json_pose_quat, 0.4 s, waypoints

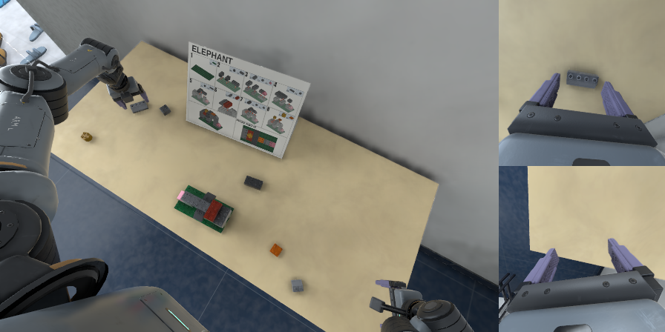R 329 -330 111, 0 0 -100, 84 54 0, 94. L 396 753 47, 9 15 -98, 86 -51 0, 79. Base. Camera 205 33 837, 29 22 -93, 60 -80 0
{"right": {"position": [0.329, -0.330, 0.111], "rotation": [0.000, -0.479, -0.878, -0.002], "gripper": 0.094}, "left": {"position": [0.396, 0.753, 0.047], "rotation": [0.045, -0.865, -0.494, -0.076], "gripper": 0.079}, "base": [0.000, 0.000, 0.000]}

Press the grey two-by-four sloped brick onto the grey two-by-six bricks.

{"left": {"position": [0.396, 0.752, 0.041], "rotation": [0.046, -0.865, -0.494, -0.077]}}
